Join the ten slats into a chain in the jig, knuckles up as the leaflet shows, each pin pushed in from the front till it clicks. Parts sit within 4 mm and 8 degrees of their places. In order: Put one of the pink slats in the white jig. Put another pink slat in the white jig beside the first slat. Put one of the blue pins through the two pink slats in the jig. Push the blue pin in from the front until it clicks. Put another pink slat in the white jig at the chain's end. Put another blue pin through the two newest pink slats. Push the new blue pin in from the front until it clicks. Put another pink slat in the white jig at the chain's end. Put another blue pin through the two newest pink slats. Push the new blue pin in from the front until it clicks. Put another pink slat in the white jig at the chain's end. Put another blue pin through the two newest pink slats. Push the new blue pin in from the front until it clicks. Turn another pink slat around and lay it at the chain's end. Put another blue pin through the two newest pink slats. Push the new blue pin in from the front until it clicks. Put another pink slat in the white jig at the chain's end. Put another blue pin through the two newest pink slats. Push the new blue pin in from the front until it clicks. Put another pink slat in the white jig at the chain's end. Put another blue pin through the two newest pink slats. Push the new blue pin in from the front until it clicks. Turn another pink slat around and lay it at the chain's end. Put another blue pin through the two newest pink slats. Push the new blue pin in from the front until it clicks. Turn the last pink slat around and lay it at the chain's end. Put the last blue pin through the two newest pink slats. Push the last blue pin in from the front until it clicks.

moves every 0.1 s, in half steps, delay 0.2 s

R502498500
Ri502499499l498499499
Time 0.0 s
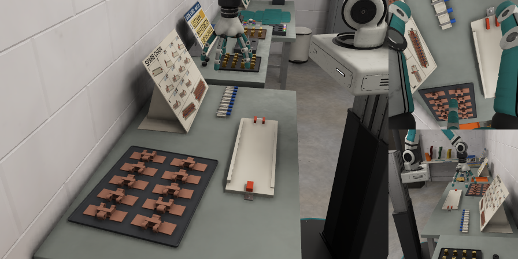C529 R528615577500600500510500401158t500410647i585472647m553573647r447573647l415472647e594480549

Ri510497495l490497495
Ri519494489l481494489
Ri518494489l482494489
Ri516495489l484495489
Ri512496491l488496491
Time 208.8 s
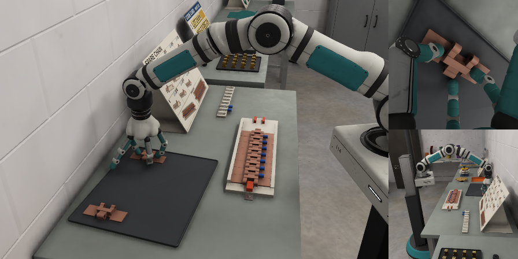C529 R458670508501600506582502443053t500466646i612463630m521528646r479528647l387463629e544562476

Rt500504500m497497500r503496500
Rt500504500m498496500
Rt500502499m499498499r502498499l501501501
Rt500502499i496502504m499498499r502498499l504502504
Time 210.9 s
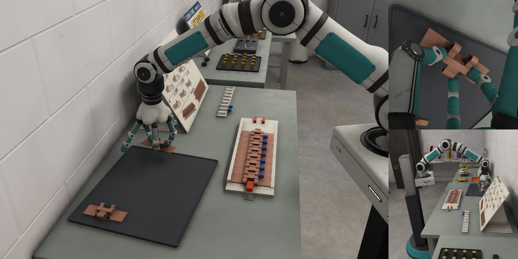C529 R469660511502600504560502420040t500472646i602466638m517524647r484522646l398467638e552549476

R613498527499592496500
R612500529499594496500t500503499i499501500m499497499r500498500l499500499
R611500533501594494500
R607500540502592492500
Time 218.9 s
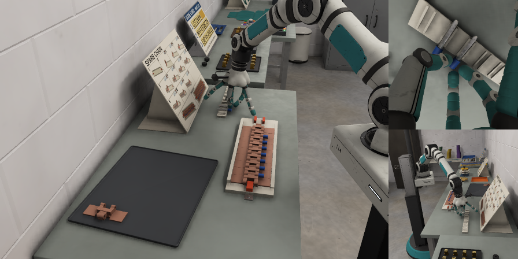C529 R535670597487599497550509586016t500484646i606466635m510513646r491513646l394465635e584557520

R500498498
Rt500503500m498498500r502497500
Rt500505500m497496500r503495500
Rt500505500m497496500r503495500
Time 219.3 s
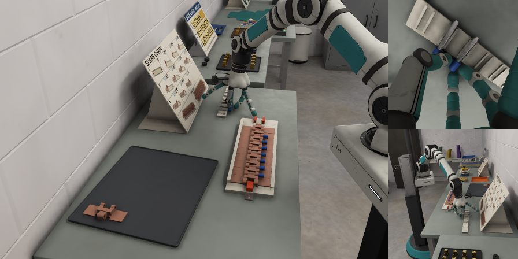C529 R535671597487599497550509586018t500483647i612463629m510513647r490514647l390465632e584558520

Rt500505500m496495500r504495500
Rt500501499m499498499r501499499
Rt500502498i499500501m498498498r502498498l498499498
Ri498501502
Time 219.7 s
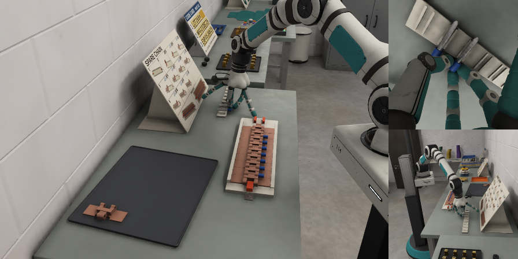C529 R535671597487599497550509586010t500487647i612463629m508511648r493510648l391465633e584558520

Rl499499499
Ri498501503r501499499
hold
Ri497501503
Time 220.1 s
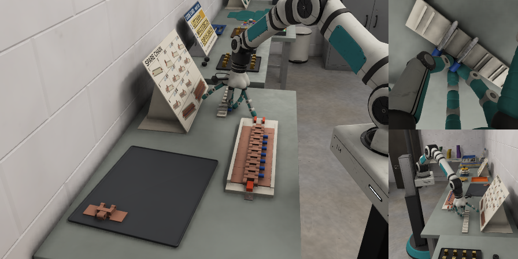C529 R535671597487599497550509586009t500487647i611464630m508510647r493509647l391465633e584558520

R502490499
R502476499
R503462497
R506452493
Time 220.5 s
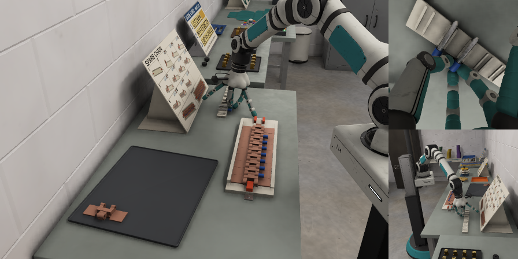C529 R535671597487599497550509586009t500487647i609465633m508511647r492510647l390464632e584558520

R516458479500500498500
R529472458
R545486435500500498500
R561494414502500499500
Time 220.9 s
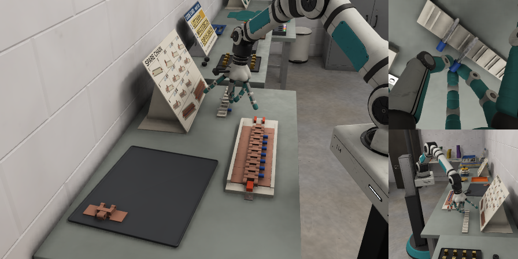C529 R537662594487599498550508586010t500487647i608465634m508511647r492510647l390464632e587549515

R570498402503500497500
R574498395501502496500
R576500396501502496500
R576500396501500496500
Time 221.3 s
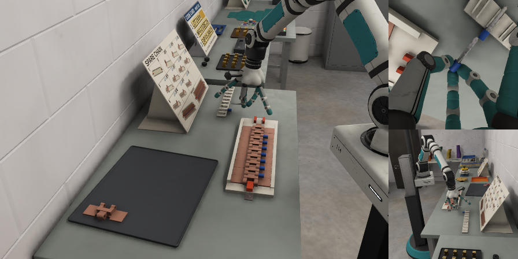C529 R548661578488599499551506586009t500487647i608465634m508511647r492510647l390464632e592537506

R574500397501500496500
R571500400501502496500
R560504412499502496500
R543512430499500496500
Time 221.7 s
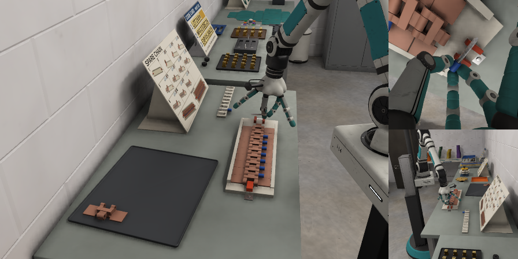C529 R564662556490600501551504586009t500487647i608465634m508511647r492510647l390464632e600525493

R525520453499500496500
R509524471
R500520485499500498500
R498514493
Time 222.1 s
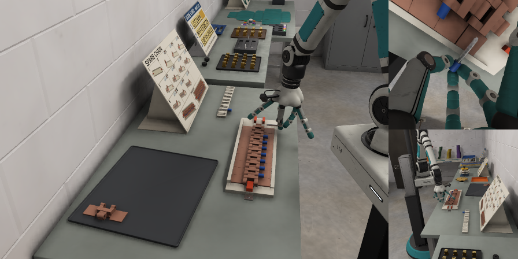C529 R574664541493600502552502585009t500487647i608465634m508511647r492510647l390464632e604520485

R499508498
hold
hold
Rm499497498r502499499
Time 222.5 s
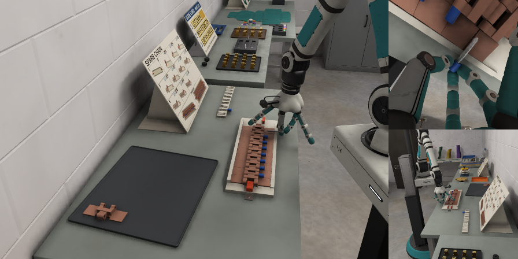C529 R574668539494600501552502585009t500487647i608465634m508511647r492510647l390464632e602521486

hold
R496498499500500498500
R492498500499500496500
R490500499500502494500
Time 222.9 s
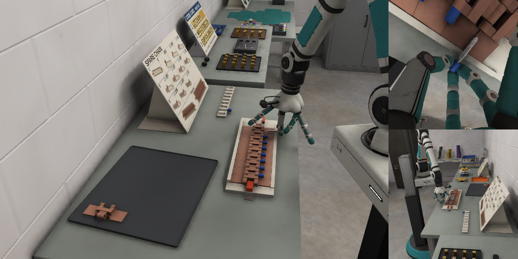C529 R574668539494600501552502585009t500487647i608465634m508510647r493510647l390464632e602521487

R492500500
R494500499500500500500
R494498500
R494498500
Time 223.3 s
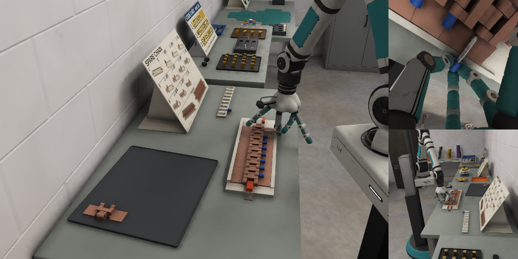C529 R572668539497600501553501585009t500487647i608465634m508510647r493510647l390464632e601522487

R492500500
R494500500
hold
hold
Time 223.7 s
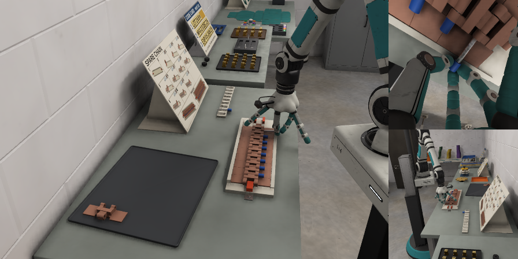C529 R570668540497600501553501585009t500487647i608465634m508510647r493510647l390464632e600522487

hold
R492498500t500503499m497498499r501498499l501500501
R481498501i499500501l501501501
R476498504
R478498505m498497498l501501501
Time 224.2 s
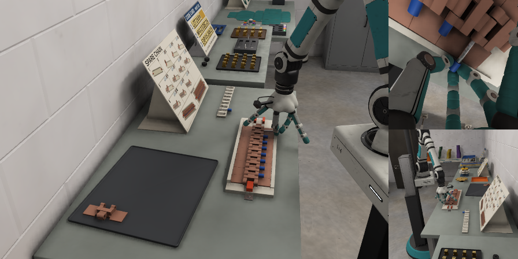C529 R569668540497600501553501585009t500487647i608465634m508510647r493510647l390464632e600522487

R481498503500500500500r504497498l501500501
R484500504t500502499m500497499r504498498
R489500501t500501500m500499500r502499499
Rt500499500m501500500r501500500l499500500
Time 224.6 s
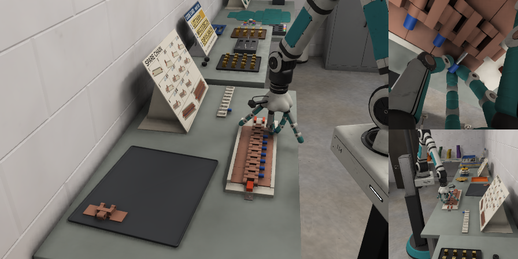C529 R565668541497600501553501585010t500487647i607465634m506511647r490510648l392465633e597523488

Rm501501500r501500500
Rr501500499
Rt500499500m501501500r501501499
Rt500497500m502503500r500503499
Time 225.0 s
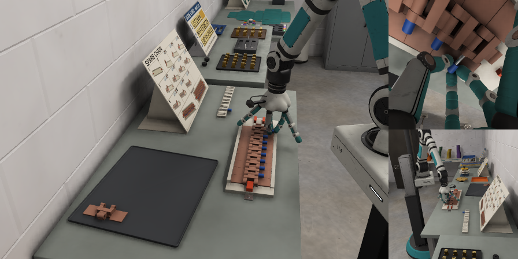C529 R564667541497600501553501585013t500486647i607465634m506512647r488511649l392465634e597523488

R500500500t500495500i502499498m504504500r500504499l498499498
Rt500497499i504499497m504503500r501504498l496499497
Ri504499496m503501500r502503498
R502498499500498500500i504499496r501500500l496499496
R517498496500486498500i503499497l497499497
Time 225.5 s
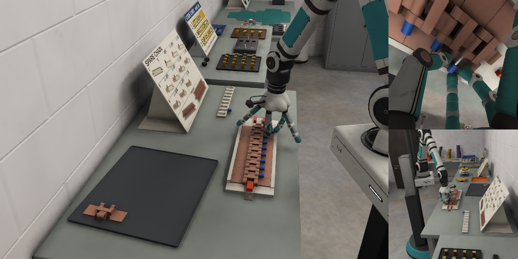C529 R564668541497600501553501585020t500482647i608465634m509515647r488515647l392465633e597524488

R533498494500472494500
R532498502499464496500r501499500
R523498514500462498500i501500499
R512498519500470500500
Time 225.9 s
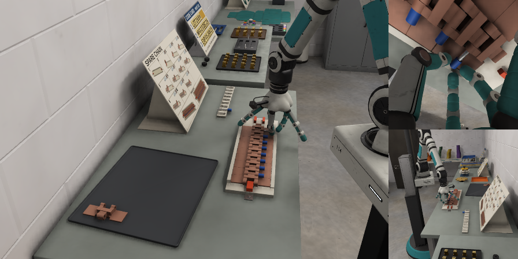C529 R567668540499600500544500590021t500482646i612464630m511515647r489515647l388464630e598523488

R502500517500482500500
R489500512500492500500
R478500507
R472498503
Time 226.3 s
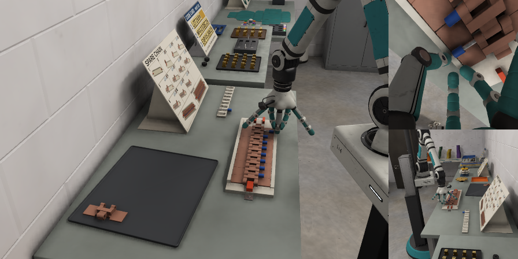C529 R570668544500600500523500597020t500482646i612464629m511515647r489515647l387464629e599524490

R472498505t500500501
R474498506
R478500505
hold
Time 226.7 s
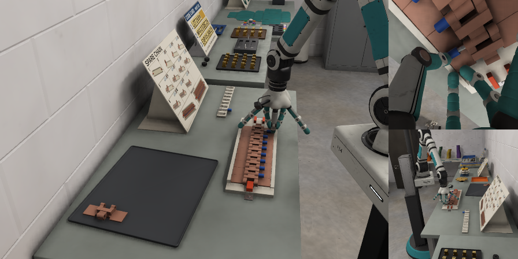C529 R566668545500600500522500598020t500482646i613464629m511515647r489515647l387464629e597525491

R493498502t500499500
R502496500
R511496499
R513492497
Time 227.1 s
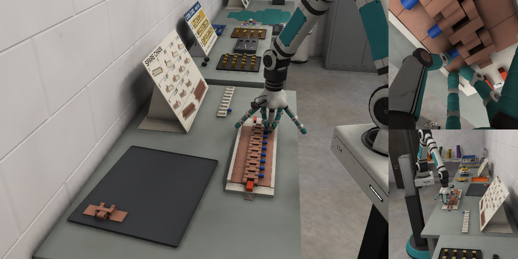C529 R564668545500600499521500598020t500483647i613464629m511515647r489515647l387464629e596525491

R511488497
hold
hold
hold
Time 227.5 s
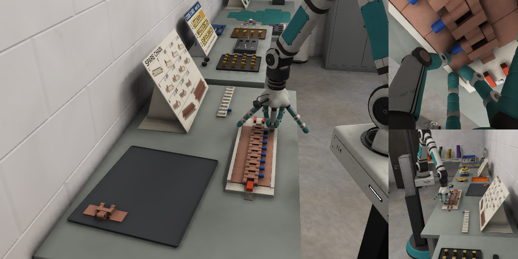C529 R566666545500600500522500598020t500482647i613464629m511515647r489515647l387464629e597524490

R500484500
R499470498500498500500t500498500m501501500r499501500
R492470492500492500500t500495500m503504500r497504500
R482478483500482500500t500492500m505507500r495507500
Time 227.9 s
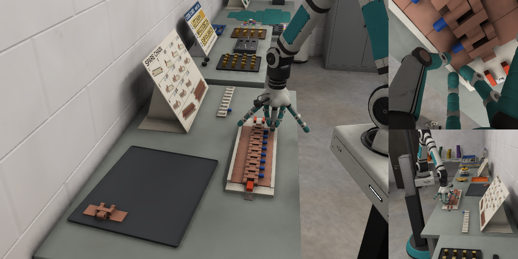C529 R566665545500600500522500598020t500482647i613464629m511515647r489515647l387464629e598524489

R466488471500468500500t500490500m506509500r493509500
R451496458500452500500t500489500m507509500r493510500
R431498445500434500500t500491500m506508500r494508500
R416498433500420500500m504505500
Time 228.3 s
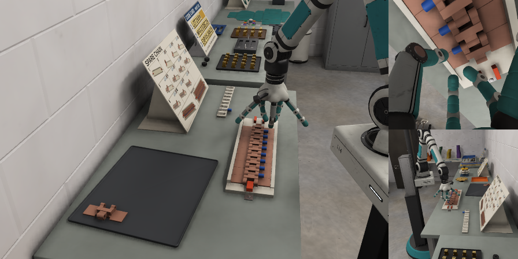C529 R561660541500600500504500600039t500472647i613464629m516522646r484522647l387464629e597521484

R408498425500412500500
R404500422500408500500
R404500422500406502500
R404500422498408501500
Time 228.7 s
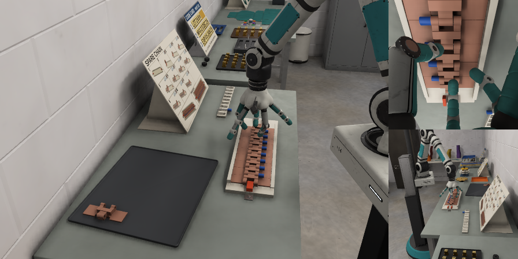C529 R545660528500600500454500589054t500465647i613464629m520528646r480528647l387464629e592521479

R404498424498408501500
R402498423500406502500
R404500422500406502500
R404498422500408502500
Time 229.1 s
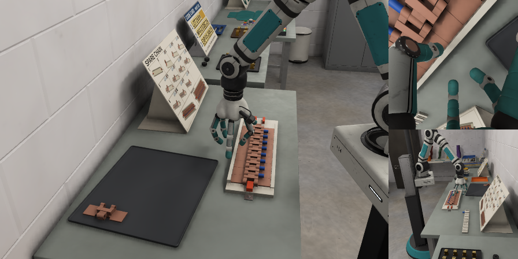C529 R524660512500600500408500539054t500465647i613464629m521528646r479528647l387464629e583523474

R404498424500408500500
R404498424500408500500
R406500424498408501500
R406498424498406501500
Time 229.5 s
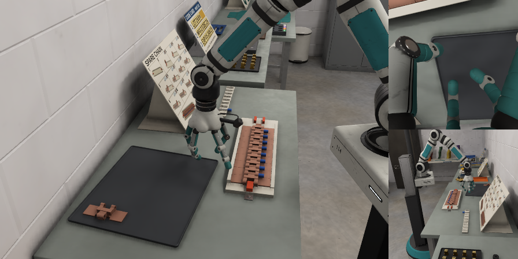C529 R503660495500600501404500470054t500465647i613464629m521528646r479528647l387464629e572528469

R404498424500406502500
R404498422500408502500
R406500422500408502500
R406498424500406502500
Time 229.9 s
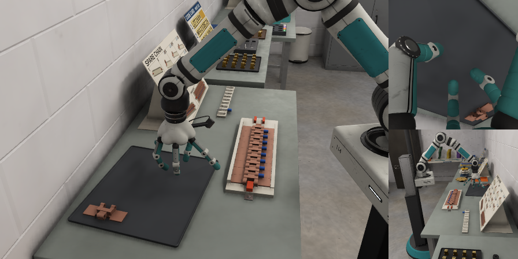C529 R481660479500600500446501416054t500465647i613464629m521528646r479528647l387464629e561535463

R406498424500406502500
R406498424500408500500
R407500427500412500500
R414500433500416502500
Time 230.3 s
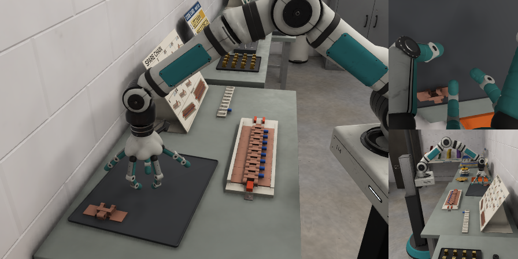C529 R461660462500600500512500401054t500465647i613464629m521528646r479528647l387464629e549547456

R428498442500428502500
R444496455500442502500
R460498469500460502500
R476498481498476501500
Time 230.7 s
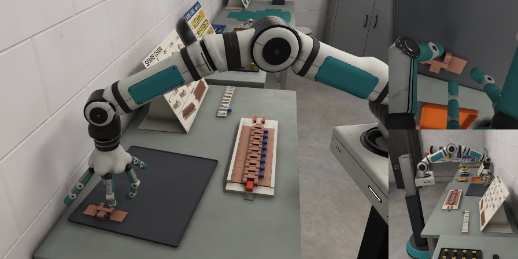C529 R442660447500600501567500426054t500465647i613464629m521528646r479528647l387464629e538564449

R489498493498490501500
R498498500500498502500
hold
hold
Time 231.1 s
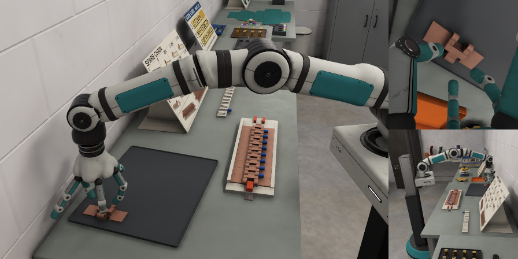C529 R436660442500600500581500442054t500465647i613464629m521528646r479528647l387464629e535573447

R503498503
hold
R501502502
R501512502
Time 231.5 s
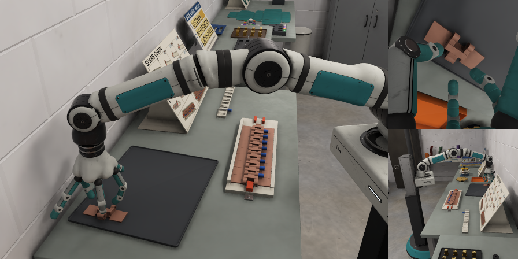C529 R436660442499600500581501442054t500465647i613464629m521528646r479528647l387464629e535573447

R501524502
R502534500
R502532500
R502526500
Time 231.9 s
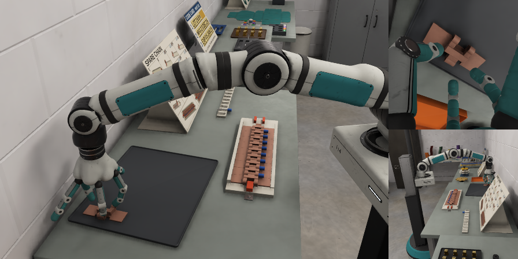C529 R435663442500600500581501442054t500465647i613464629m521528646r479528647l387464629e535575447

R503516503
R503506503
hold
R502498500
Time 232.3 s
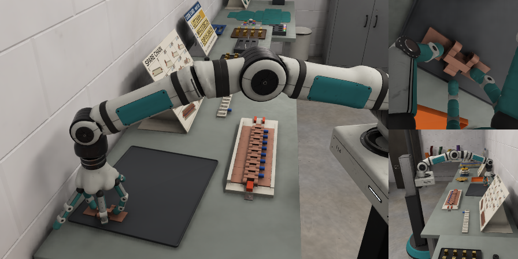C529 R435670442500600500581501442054t500465647i613464629m521528646r479528647l387464629e534578447

Rt500504500m498498500r502497500
Rt500505500m497496500r503496500
Rt500505500r503496500
Rt500505500m497496500r503496500
Rt500501500m500499500r500499500
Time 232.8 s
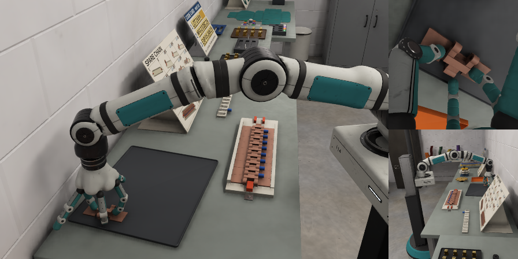C529 R435670442499600500581501442048t500469647i613464629m519526646r481526647l387464629e534578447

Rt500503499i497501502m498497499r502497499l503500502
Ri496501504l506502505
Rt500504499i496501504l506502505
Ri496501504
Ri495502504l504501504
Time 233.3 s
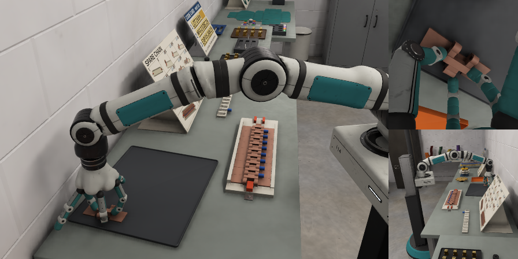C529 R435670442499600500581501442041t500472646i610464631m517524646r484522646l391465632e534578447

Rm498496499r501499500l505501504
Ri497501502
Ri497501502l501500500
R503496503i497501502l500501500
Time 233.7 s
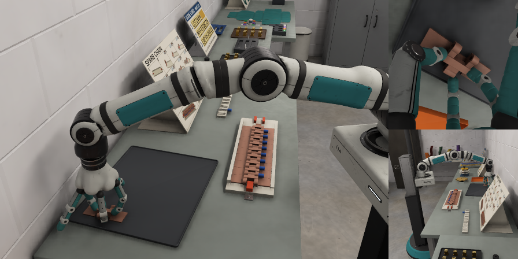C529 R435670442499600500581501442040t500472647i604466636m517524647r484522646l398466638e534578447

Rl501501500
hold
hold
R503482503
R503466503
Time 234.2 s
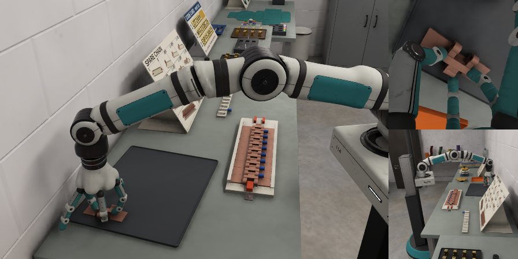C529 R435670443499600500581501442040t500472647i602467638m517524647r484521646l399467638e534577447

R505454505500502500500
R512456509500506500500
R525464523500516500500
R541480540499528498500
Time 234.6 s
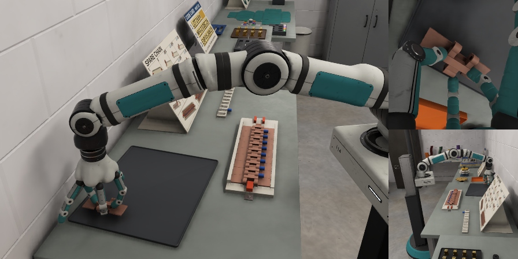C529 R436663443499600500581501441040t500472647i602467638m517524647r484521646l399467638e535574447

R561492561499544498500
R578496576499554496500
R590496585499562496500
R593498590501566496500
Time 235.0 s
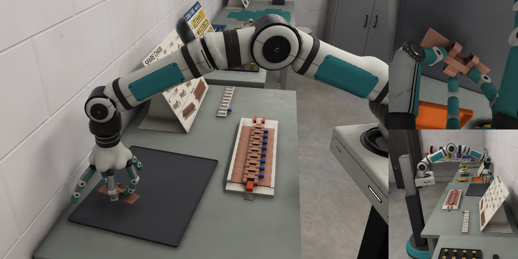C529 R448659455501600500559499419040t500472647i602467638m517524647r484521646l399467638e542557453

R594498592501568496500
R594498592501568494500
R594498592501566494500
R594498592501566494500
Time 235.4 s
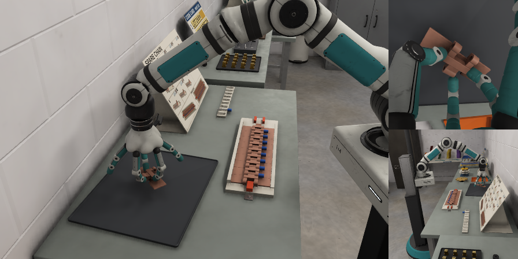C529 R466659472502600499519498402040t500472647i602467638m517524647r484521646l399467638e550546460

R594498592501566494500
R595498590504566493500
R595498590504568493500
R595498590504568493500m499496499
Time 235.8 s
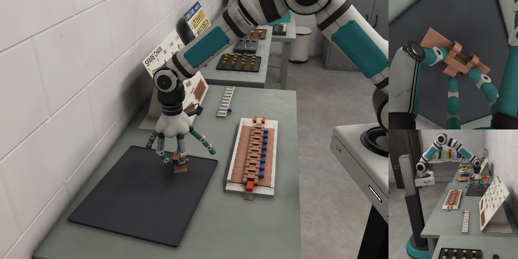C529 R486659491505600497469499405040t500472647i602467638m517524647r484521646l399467638e560537468

R594498592506566493500
R593498590506566493500
R593500590506566493500
R595498590506566493500
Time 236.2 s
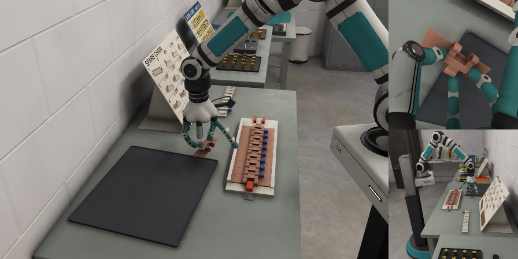C529 R506659511508600497427504432040t500472647i602467638m517524647r484522646l399467638e569532476

R595498590506566493500
R593498590508566494500
R595500590508566494500
R593498590508566494500
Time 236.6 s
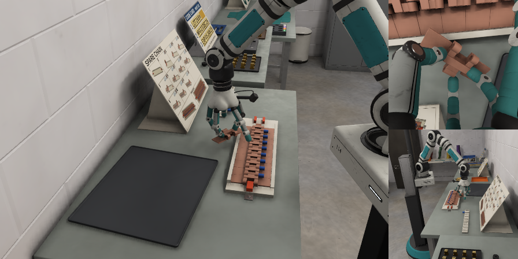C529 R526659530511599496404509475040t500472647i602467638m518524647r484522646l399467638e577530484

R590498585508564492500
R582498577508558492500
R567498562506546493500
R550498548505534495500
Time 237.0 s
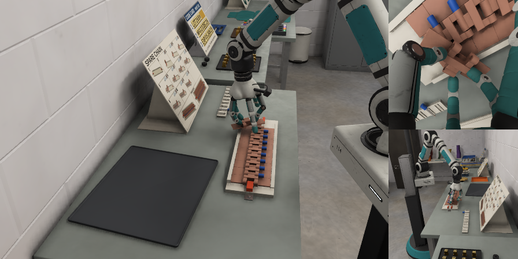C529 R545660549513599495404514524040t500472647i602467638m518524647r484522646l399467638e585530492

R533498531505524497500
R522498518504516499500
R514498510502508499500
R509498506500504498500
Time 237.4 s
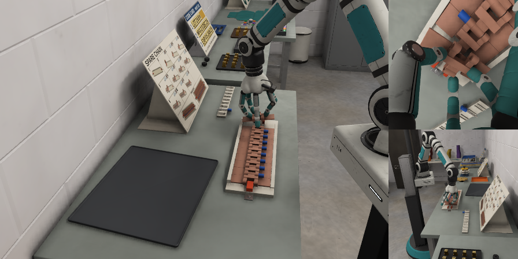C529 R555660558515599495413515546040t500472647i602467638m518524647r484522646l399467638e589531497

hold
hold
R500498498502500500500
hold
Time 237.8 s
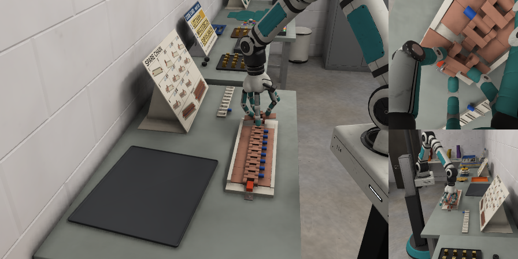C529 R557660560515599495414516549040t500472647i602467638m518524647r484522646l399467638e589532498

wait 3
R501498496
hold
R501498496
hold
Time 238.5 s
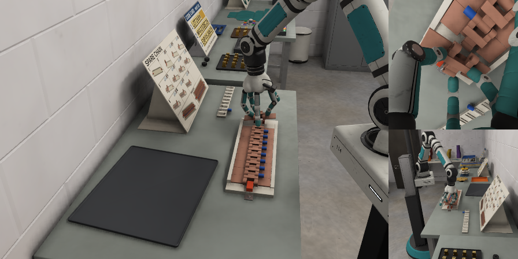C529 R556660560515599495414515549040t500472647i602467638m518524647r484522646l399467638e589532498

R500498498
hold
R500502498500502500500
R500508498500502498500
R500512498501502496500
